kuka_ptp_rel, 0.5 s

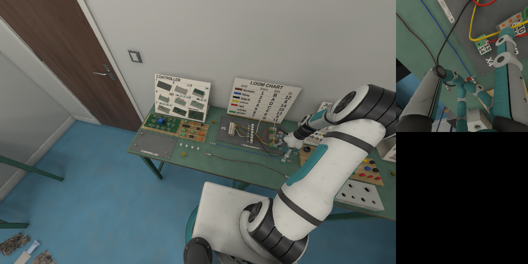R joints 24 45 101 0 40 61, 530 -211 956, -9 5 -100, 7 -100 -5, 4, tips 0 -9 133, 101 -32 140, 7 9 134, -6 8 134, -93 -30 143. Torso joints 827. Base. Camera 11 203 1761, 53 14 -83, 25 -97 0

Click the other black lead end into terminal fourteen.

PTP_REL {A1 -1.44, A2 2.01, A3 -3.47, A4 -1.07, A5 2.25, A6 -8.17}
GRIP(0.0)
